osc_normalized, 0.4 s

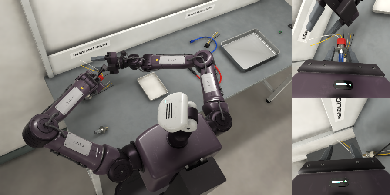R 657 116 1004, 42 89 -19, -26 -9 -96, 56. L 567 139 986, 53 -31 -79, -82 -41 -39, 41. Base. Camera -194 342 2110, 43 -30 -85, -43 -90 10

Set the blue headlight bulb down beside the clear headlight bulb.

[0.000, 0.000, 0.000, 0.000, 0.000, 0.000, -0.02, -0.120, -0.112, -0.075, -0.296, 0.282, 0.043, 0.51, 0.000, 0.000, 0.000]
